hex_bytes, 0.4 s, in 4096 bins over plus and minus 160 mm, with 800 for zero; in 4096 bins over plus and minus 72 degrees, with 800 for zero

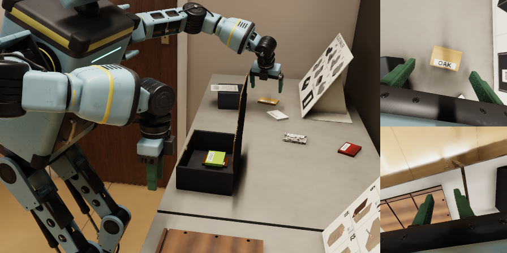R -75 525 821, -1 100 0, 21 0 98, 40. L 332 589 1653, 16 91 38, 90 2 -43, 108. Base. Camera 669, 1 43 90, 100 -1 0

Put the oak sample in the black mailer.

800800800800800800A277E683A9157FE7FF807055800800800
